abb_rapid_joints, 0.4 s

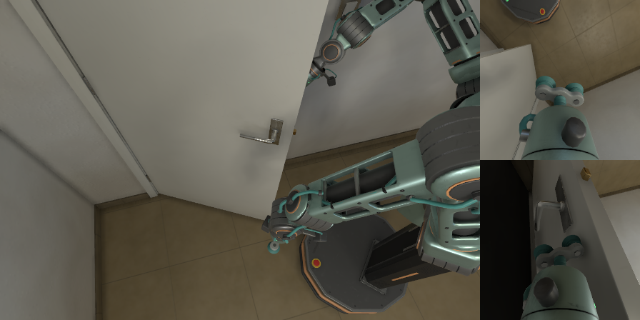R joints 123 31 61 111 35 1 -54, 580 -60 1126, 45 48 -75, -73 68 0, 40. L joints 158 7 -22 130 -2 -26 -22, 390 377 1079, 0 0 -100, 0 100 0, 40. Torso joints 739. Camera 376 595 1854, 25 -43 -87, -86 -50 0
T_ROB_R: MoveAbsJ [123.1,31.2,60.5,111.5,34.8,1.3,-53.8], vmax, fine, tool0;
T_ROB_R: g_MoveTo 40.0;
T_ROB_L: MoveAbsJ [157.9,7.4,-21.5,130.4,-1.9,-26.3,-21.8], vmax, fine, tool0;
T_ROB_L: g_MoveTo 40.0;
Set_torso [739.4];

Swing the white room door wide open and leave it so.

T_ROB_R: MoveAbsJ [121.0,20.5,64.1,110.5,31.7,6.2,-49.2], vmax, fine, tool0;
T_ROB_L: MoveAbsJ [157.8,7.5,-21.5,130.4,-1.9,-26.1,-21.8], vmax, fine, tool0;
Set_torso [740.3];
